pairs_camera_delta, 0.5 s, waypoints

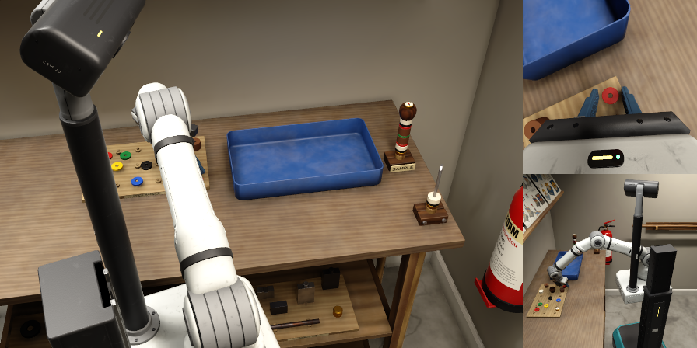R -173 7 1641, 49 71 51, -22 66 -71, 42. Base. Camera 1138, -2 -74 -68

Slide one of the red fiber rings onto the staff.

position x=+0 y=+0 z=+0 grip=-42 | base forward=+0 left=+0 turn_left=+0.0
